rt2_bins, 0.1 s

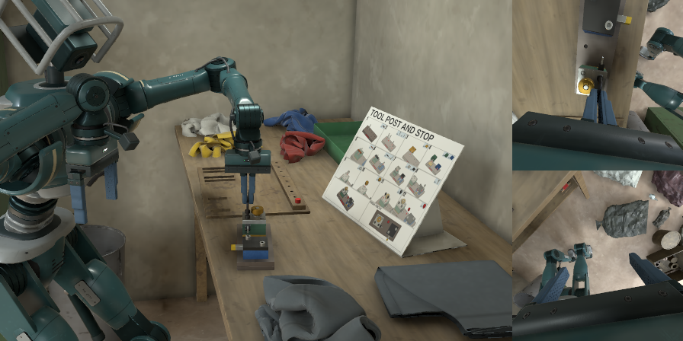R 290 -331 1059, 0 0 -100, 0 -100 0, 110. L 450 137 910, 0 -1 -100, -98 -21 0, 5. Base. Camera 857 -1369 1519, -24 92 -32, 97 25 0

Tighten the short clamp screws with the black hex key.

0 128 128 128 128 128 128 0 128 127 129 128 128 131 244 128 128 128
